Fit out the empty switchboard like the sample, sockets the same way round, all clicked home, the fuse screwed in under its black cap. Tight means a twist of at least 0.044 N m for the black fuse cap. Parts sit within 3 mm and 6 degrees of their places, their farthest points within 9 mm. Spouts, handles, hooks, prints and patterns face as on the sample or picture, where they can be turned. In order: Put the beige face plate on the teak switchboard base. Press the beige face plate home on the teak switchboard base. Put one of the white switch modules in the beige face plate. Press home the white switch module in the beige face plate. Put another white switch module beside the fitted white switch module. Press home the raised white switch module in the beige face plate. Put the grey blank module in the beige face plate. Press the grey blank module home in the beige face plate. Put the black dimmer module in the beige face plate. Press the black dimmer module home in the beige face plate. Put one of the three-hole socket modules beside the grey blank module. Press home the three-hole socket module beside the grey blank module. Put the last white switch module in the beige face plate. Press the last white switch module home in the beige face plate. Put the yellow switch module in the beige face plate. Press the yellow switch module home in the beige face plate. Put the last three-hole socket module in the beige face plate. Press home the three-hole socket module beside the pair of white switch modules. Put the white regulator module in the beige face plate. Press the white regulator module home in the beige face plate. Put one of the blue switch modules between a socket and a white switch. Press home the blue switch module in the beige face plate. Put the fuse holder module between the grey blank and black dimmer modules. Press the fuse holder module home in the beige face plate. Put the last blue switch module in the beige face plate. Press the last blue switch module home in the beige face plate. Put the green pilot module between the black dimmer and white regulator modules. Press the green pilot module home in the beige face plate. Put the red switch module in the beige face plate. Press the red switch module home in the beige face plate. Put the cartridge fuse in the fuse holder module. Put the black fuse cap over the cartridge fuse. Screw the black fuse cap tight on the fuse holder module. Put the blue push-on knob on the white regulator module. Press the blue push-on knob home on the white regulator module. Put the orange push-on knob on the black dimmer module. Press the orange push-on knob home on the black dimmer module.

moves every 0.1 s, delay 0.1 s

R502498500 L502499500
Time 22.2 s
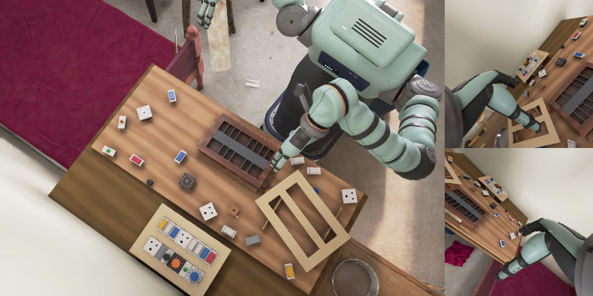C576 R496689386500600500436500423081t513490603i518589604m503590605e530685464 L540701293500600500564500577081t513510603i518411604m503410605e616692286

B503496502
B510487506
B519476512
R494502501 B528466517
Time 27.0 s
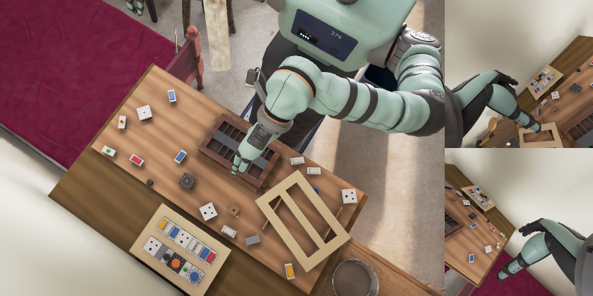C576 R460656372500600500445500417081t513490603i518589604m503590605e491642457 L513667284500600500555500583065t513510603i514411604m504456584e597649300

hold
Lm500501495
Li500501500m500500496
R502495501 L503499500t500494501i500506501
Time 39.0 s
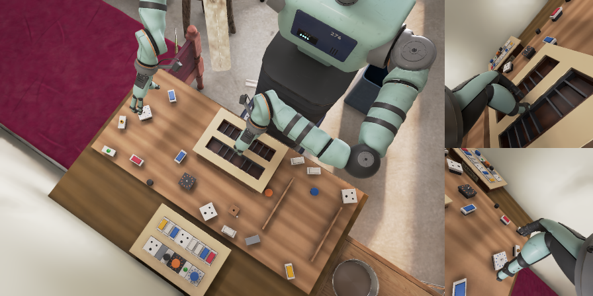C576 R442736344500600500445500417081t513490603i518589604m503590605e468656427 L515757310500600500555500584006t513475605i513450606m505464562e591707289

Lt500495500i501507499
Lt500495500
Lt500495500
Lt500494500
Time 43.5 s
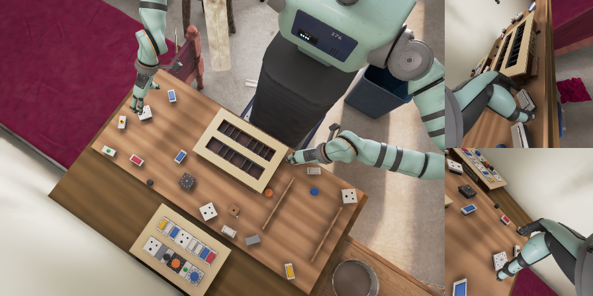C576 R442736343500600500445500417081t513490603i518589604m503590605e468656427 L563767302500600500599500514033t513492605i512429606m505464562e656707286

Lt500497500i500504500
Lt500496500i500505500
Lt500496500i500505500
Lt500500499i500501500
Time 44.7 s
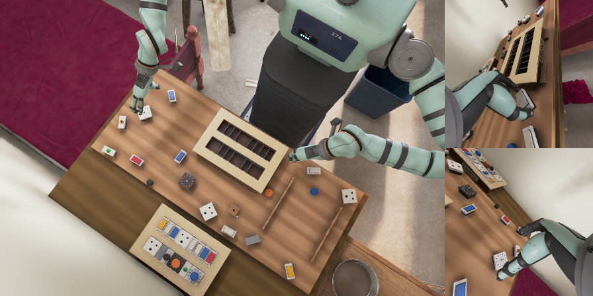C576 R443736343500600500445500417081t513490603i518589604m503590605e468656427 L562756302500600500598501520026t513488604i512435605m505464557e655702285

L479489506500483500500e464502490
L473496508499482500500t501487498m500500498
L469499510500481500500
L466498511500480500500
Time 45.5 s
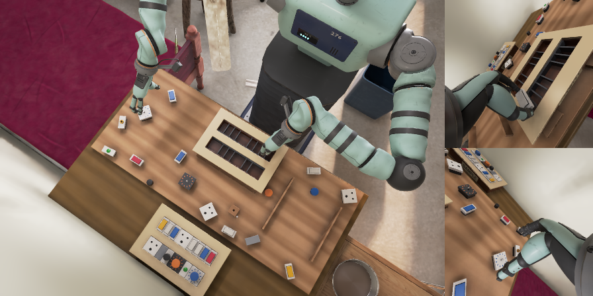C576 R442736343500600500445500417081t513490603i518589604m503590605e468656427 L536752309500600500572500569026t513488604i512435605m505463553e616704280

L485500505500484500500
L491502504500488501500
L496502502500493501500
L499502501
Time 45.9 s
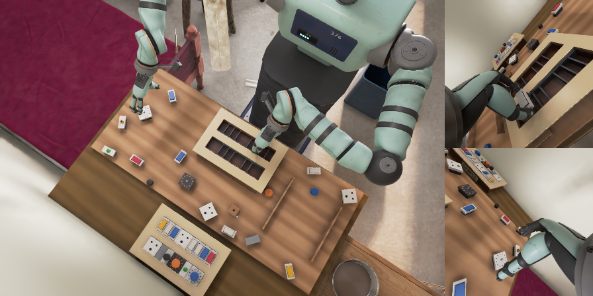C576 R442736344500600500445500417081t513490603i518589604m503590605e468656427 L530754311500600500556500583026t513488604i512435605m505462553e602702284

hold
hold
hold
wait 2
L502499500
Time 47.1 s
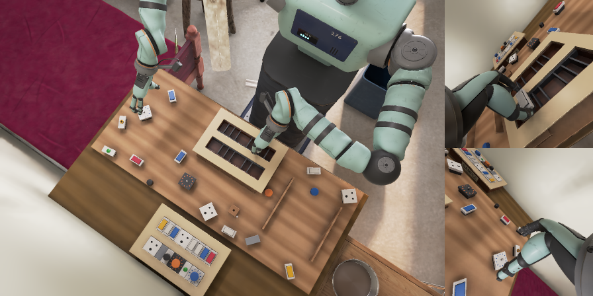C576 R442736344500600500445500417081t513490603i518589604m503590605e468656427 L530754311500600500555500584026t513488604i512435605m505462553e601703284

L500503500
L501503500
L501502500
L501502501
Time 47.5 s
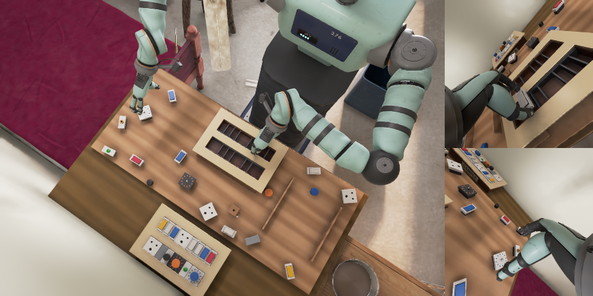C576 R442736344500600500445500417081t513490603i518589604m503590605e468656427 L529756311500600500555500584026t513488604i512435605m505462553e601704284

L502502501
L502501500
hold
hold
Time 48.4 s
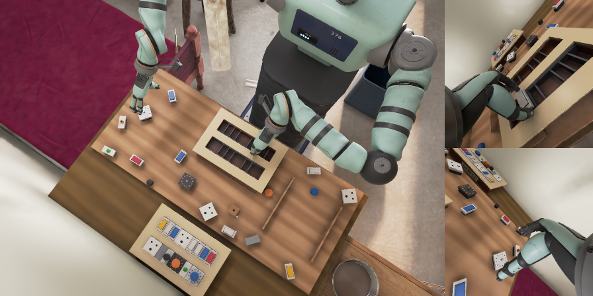C576 R442736344500600500445500417081t513490603i518589604m503590605e468656427 L529758311500600500554500584026t513487604i513435605m505462553e600706284

Lt500502500
Lt500502500i499499500
Lt500503500i499498500
Lt500505500i500494500m500500501
Li500494500m500501505
L502496500i501496500m500501506
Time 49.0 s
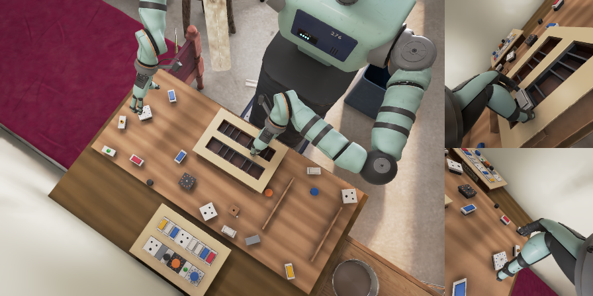C576 R442736344500600500445500417081t513490603i518589604m503590605e468656427 L529759311500600500554500584034t513493604i512429605m505463554e600706284

L502490500m500501506
L502484501t500496500i500502500m500500505
L502487501t500490500i500508500
Lt500488500i500512500
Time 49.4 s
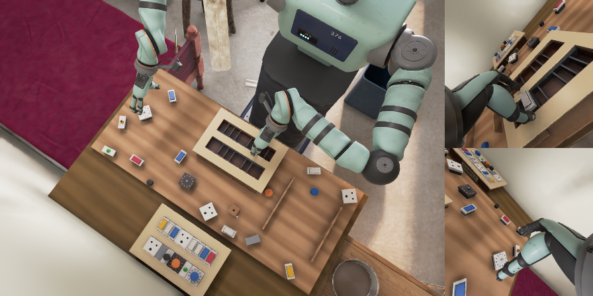C576 R442736343500600500445500417081t513490603i518589604m503590605e468656427 L530755311500600500554500584034t513492604i512428605m505464561e600703284

Lt500489500i500512500
Lt500490500i500512500
Lt500491500i501512500
Lt500491500i500506500
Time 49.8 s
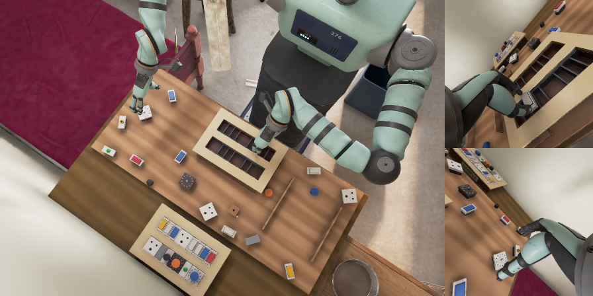C576 R442736344500600500445500417081t513490603i518589604m503590605e468656427 L530754311500600500554500584013t513479605i512443606m505464562e600702284

Lt500496500i500505500
Li500502500
Lt500497499i501506499
L501498500t500498500i500501500
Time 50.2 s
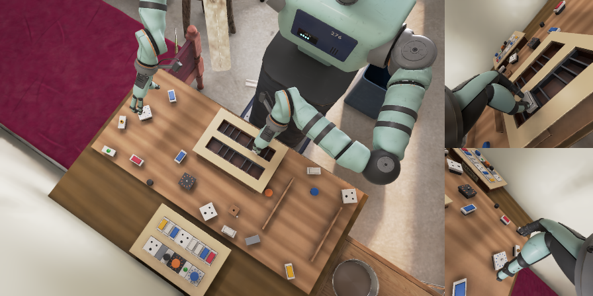C576 R442736344500600500445500417081t513490603i518589604m503590605e468656427 L530754311500600500554500584004t513473605i513450606m505464562e600702284

hold
hold
Li500499500
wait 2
L502499501
L502500501
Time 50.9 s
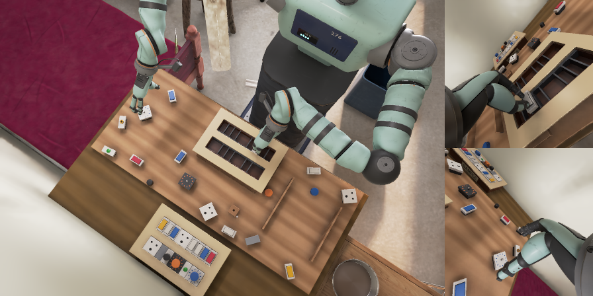C576 R442736344500600500445500417081t513490603i518589604m503590605e468656427 L530754311500600500554500584002t513472605i513450606m505463562e600702284

L502501501
L502504501
L502506501
L502508501
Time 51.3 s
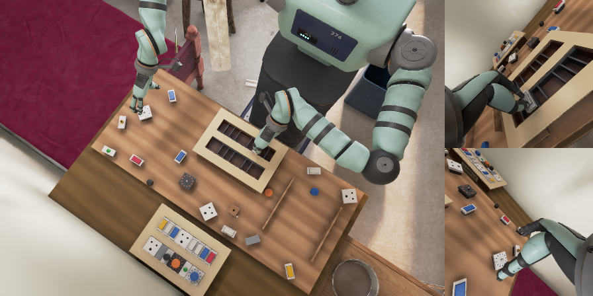C576 R442736344500600500445500417081t513490603i518589604m503590605e468656427 L530756312500600500554500584002t513472605i513450606m505463562e600703284

L502509500
L501510500
L501511500
Li500498500
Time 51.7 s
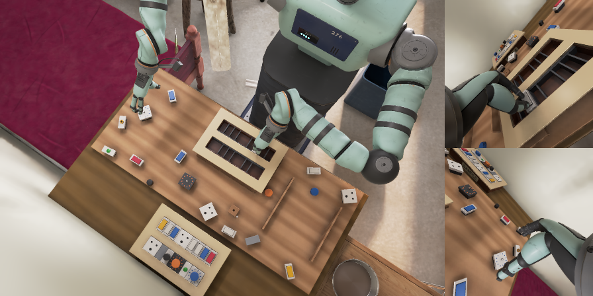C576 R443736344500600500445500417081t513490603i518589604m503590605e468656427 L530757312499600499554501584002t513472605i513451605m505463562e601705284

hold
L501511500
L501511500i500498501
L501509500t500503500i499494501
L503499500500501500500t500510500i499487501
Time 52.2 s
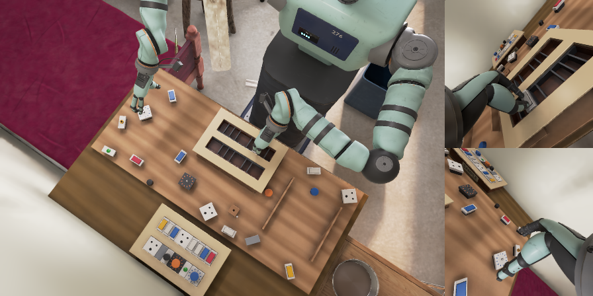C576 R443736344500600500445500417081t513490603i518589604m503590605e468656426 L530757312499600500554501584002t512472605i513450605m505463562e601705284

L505489500500502500500t501518499i500479500
L508486498500506501500t501518500i500473499
L513490497500510500500t500515500i500485500
L520494495500514500500i500495500
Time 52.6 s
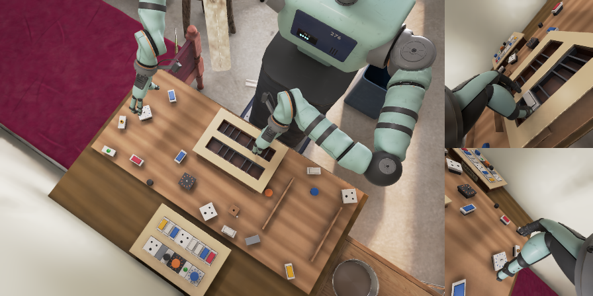C576 R442736343500600500445500417081t513490603i518589604m503590605e468656427 L531754311499600500558501581027t513487604i513431605m505463562e603703283

L524497492500518500500
L529499488500519500500i500502500
L534500486500519500500
L540499484500519500500
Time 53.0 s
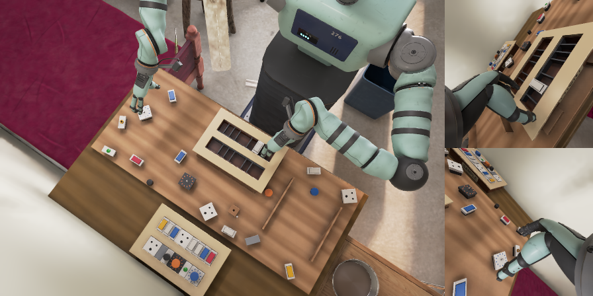C576 R442736344500600500445500417081t513490603i518589604m503590605e468656427 L541753308499600500576501565038t513495605i513425605m505463562e621705280

L544499483500519500500
L544499484500519500500
L542499485500520499500
R501499501 L536500487500520499500
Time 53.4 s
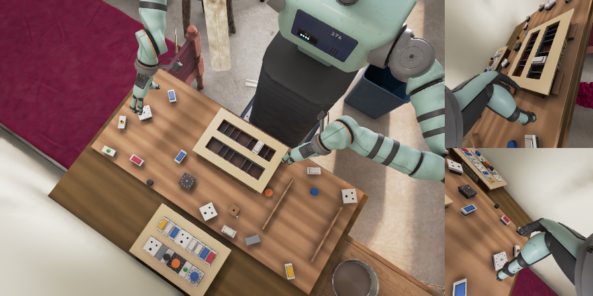C576 R442736343500600500445500417081t513490603i518589604m503590605e468656427 L559753300499600500592501540038t513496605i513426605m505463562e651700284

L530502489500519499500
L524506490500518500500
L518510492500516500500
L512512495500512500500
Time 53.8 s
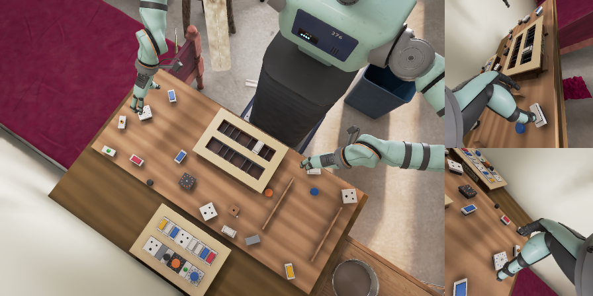C576 R443736343500600500445500417081t513490603i518589604m503590605e468656427 L573755295500600500599500512038t513496605i513426605m505463562e667692292

L508513498500508500500
L504510500
L502506501
hold
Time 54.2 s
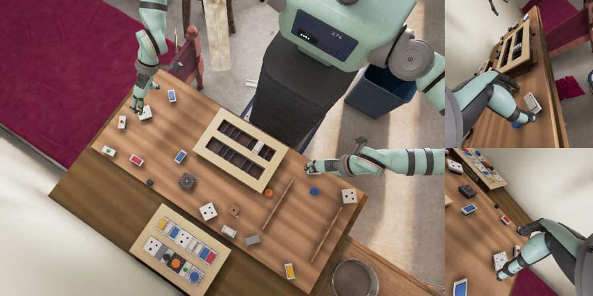C576 R443736343500600500445500417081t513490603i518589604m503590605e468656427 L577761293500600500600500499038t513496605i513426605m505463562e669692293

L500500501
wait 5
L500498501
hold
L500499501500501500500
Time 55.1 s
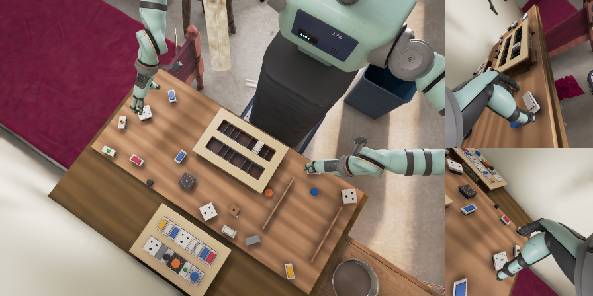C576 R443736343500600500445500417081t513490603i518589604m503590605e468656427 L577761293500600500600500499038t513496605i513426605m505463562e669693293

hold
hold
L500503501
L500508501
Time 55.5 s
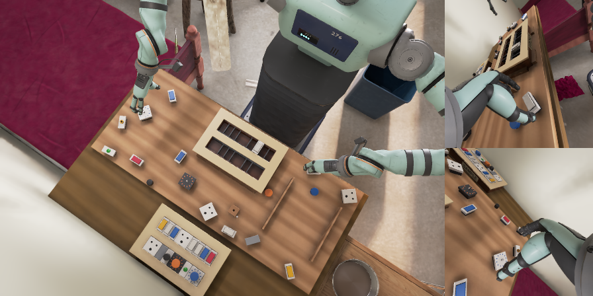C576 R443736343500600500445500417081t513490603i518589604m503590605e468656427 L577762293500600500600500499038t513496605i513426605m505463562e669693293

L500510501
L500509501t500498500i500504500
L501507501t500496500i500506500
L501504501t500496500i500506500
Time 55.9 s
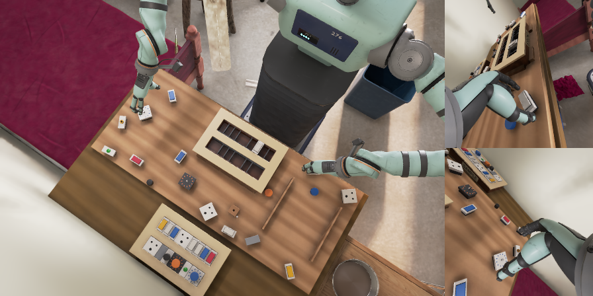C576 R443736343500600500445500417081t513490603i518589604m503590605e468656427 L576766293500600500600500499038t513495605i513427605m505463562e668696292

L500502501t500496500i500506500
Lt500496500i500505500
Lt500496500i500505500
L501499501t500496500i500505500
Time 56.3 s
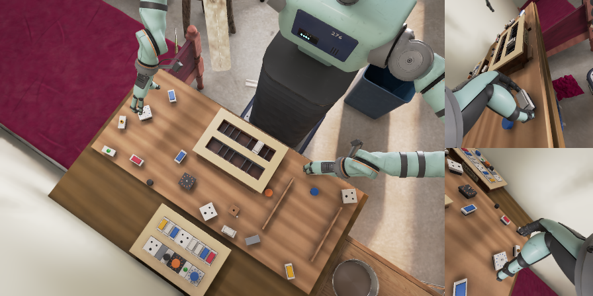C576 R443736343500600500445500417081t513490603i518589604m503590605e468656427 L576768293500600500600500499029t513490605i513435605m505463562e668697292

Lt500497500i500503500
Lt501492499i501507499m500500498
Lt501488499i501511498m500500497
L500497501i501512498
L500492501t500487499i501513498m500500497
L500485501
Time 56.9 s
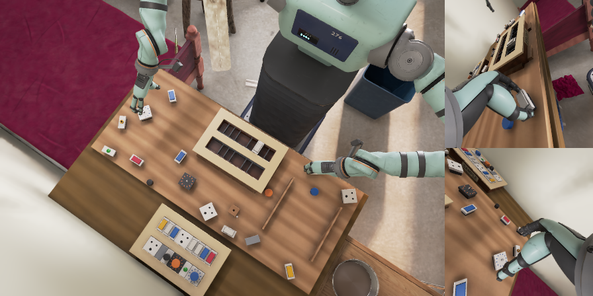C576 R443736343500600500445500417081t513490603i518589604m503590605e468656427 L576767293500600500600500499026t513489605i513437605m505463559e668697292

L498474502499497500500t501487498m500500497
L494465503500494500500
L488466506500489500500
L481473509500484500500m500500498
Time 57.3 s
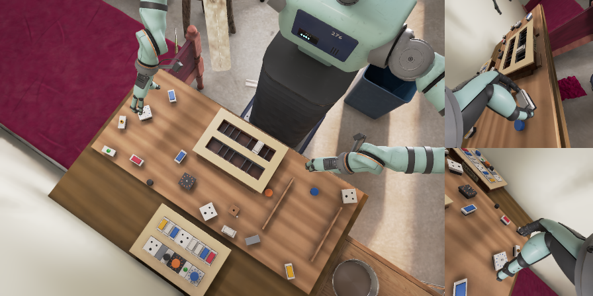C576 R443736343500600500445500417081t513490603i518589604m503590605e468656427 L574755294500600500600500505026t513489604i513437605m505463556e668692292

L474485512500482500500
L467494514500481500500
L460497516500481500500m500499498
L455498519500481501500
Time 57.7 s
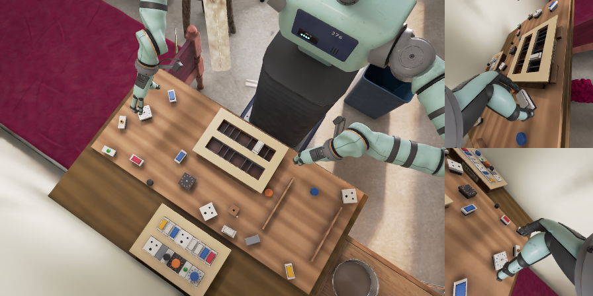C576 R443736343500600500445500417081t513490603i518589604m503590605e468656427 L562750299501600500595499532026t513489604i513437605m506463554e657695286

L453498521500481501500e428511485
L453498522500480500500e424506492
L457498520499480500500e428503500
L462499518499481501500e435499507
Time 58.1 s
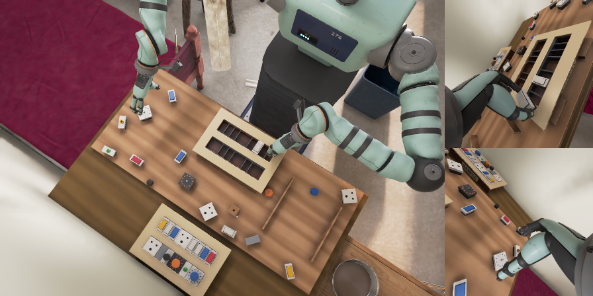C576 R442736343500600500445500417081t513490603i518589604m503590605e468656427 L541750308501600500581499558027t513489604i513436605m506462553e626700279

L468500514500481501500
L475500511500481501500
L483503508500484500500
L489505506500489500500
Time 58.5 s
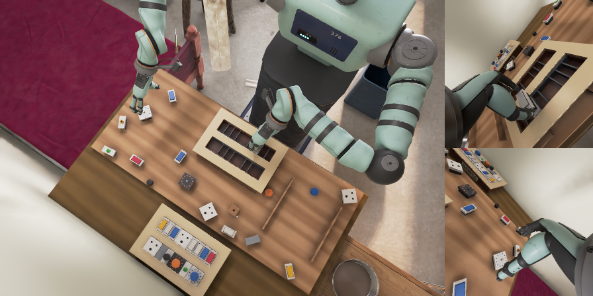C576 R442736344500600500445500417081t513490603i518589604m503590605e468656427 L527751313500600500562500579027t513489604i513436605m506462553e601698284

L495505503500494501500
L500503501500497501500
L502502500
hold
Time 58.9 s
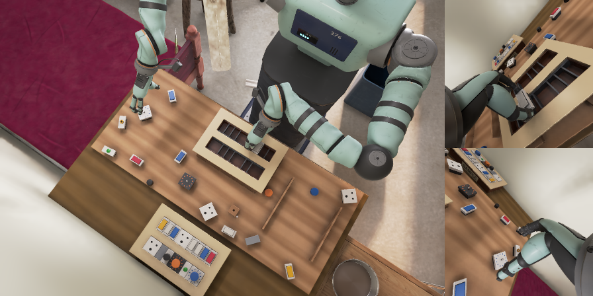C576 R442736344500600500445500417081t513490603i518589604m503590605e468656427 L525753314500600500554500584027t513489604i513436605m506462553e594698286

L501498501t500487498
L501498501
hold
L501499500500501500500
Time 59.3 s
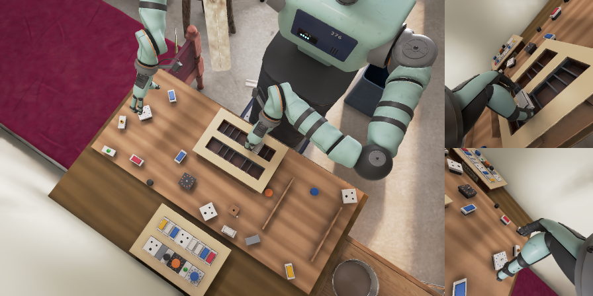C576 R442736344500600500445500417081t513490603i518589604m503590605e468656427 L524753314500600500555500584027t512489604i513436605m506462553e594699286

L500500500
L501501500
L501503500
L501504500
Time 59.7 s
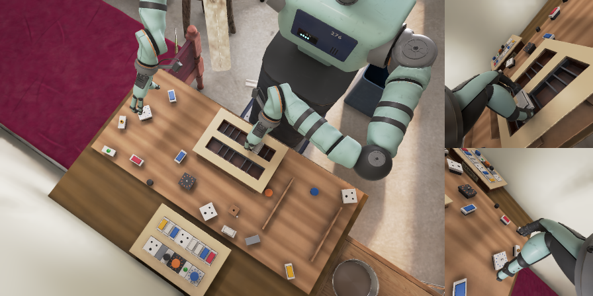C576 R442736344500600500445500417081t513490603i518589604m503590605e468656427 L524754314500600500555500583027t512489604i513436605m506462553e594699286

L502505500
L502504500
L501502500
hold
